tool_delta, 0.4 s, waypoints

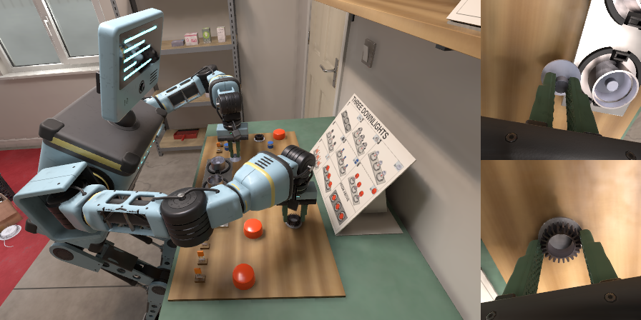R 115 610 550, -1 100 0, -100 -1 2, 41. L -64 555 836, -1 100 1, -100 -1 3, 13. Base. Camera 643, -5 57 82, 100 8 0

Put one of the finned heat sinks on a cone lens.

R500500500500500500460 L584552487500500501487 B501499500
